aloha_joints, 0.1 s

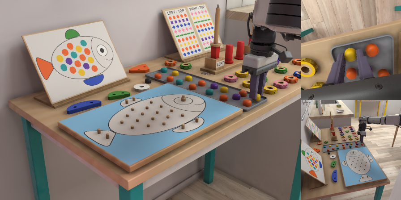R joints -37 94 103 85 86 77 121, 814 -41 800, 1 0 -100, -20 98 0, 23. Torso joints 605. Base. Camera 142 730 1200, 79 -48 -40, -52 -85 -1
[-0.653, 1.639, 1.805, 1.492, 1.492, 1.340, 2.116, 0.21, 0.605, 0.000, 0.000, 0.000]

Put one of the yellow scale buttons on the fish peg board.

[-0.682, 1.674, 1.777, 1.503, 1.462, 1.370, 2.122, 0.00, 0.605, 0.000, 0.000, 0.000]
